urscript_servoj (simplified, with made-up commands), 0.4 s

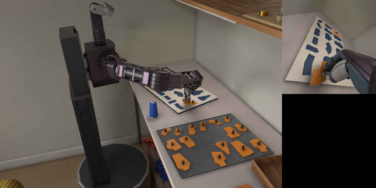R joints 97 65 -115 97 125 -48 -63, 464 -230 65, 0 0 -100, 24 97 0, 3, tips 13 29 104, 20 44 105, 5 46 105, -9 35 47, -18 35 43. Torso joints 569. Base. Camera -91 -1298 782, 22 84 -49, 95 -30 -8
servoj([1.6960, 1.1271, -2.0076, 1.6904, 2.1847, -0.8461, -1.0988])
rq_move(245)
set_thumb([0.013, 0.029, 0.104])
set_index([0.020, 0.044, 0.105])
set_middle([0.005, 0.046, 0.105])
set_ring([-0.009, 0.035, 0.047])
set_little([-0.018, 0.035, 0.043])
set_torso([0.569])
set_base([0.000, 0.000, 0.0000])

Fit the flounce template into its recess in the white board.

servoj([1.6361, 0.8701, -1.9407, 1.5836, 2.2717, -0.9523, -1.2773])
rq_move(255)
set_thumb([0.013, 0.037, 0.102])
set_index([0.019, 0.039, 0.104])
set_middle([0.005, 0.042, 0.103])
set_base([0.000, 0.000, 0.0001])
